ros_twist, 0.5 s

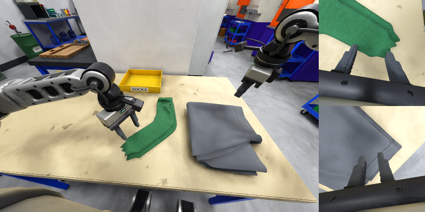R 496 -217 181, 18 2 -98, 85 -50 15, 23. L 309 164 85, -5 -20 -98, -92 39 -3, 54. Base. Head 11 45. Camera 120 16 423, 70 14 -70, 20 -98 0

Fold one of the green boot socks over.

right_twist: {linear: {x: 0.000, y: 0.000, z: 0.000}, angular: {x: 0.00, y: 0.00, z: 0.00}}
right_gripper: {position: 0.023}
left_twist: {linear: {x: -0.031, y: -0.021, z: 0.002}, angular: {x: 0.28, y: -0.12, z: -0.43}}
left_gripper: {position: 0.054}
cmd_vel: {linear: {x: 0.000, y: 0.000}, angular: {z: 0.000}}
head: {pan: 0.00, tilt: 0.00}
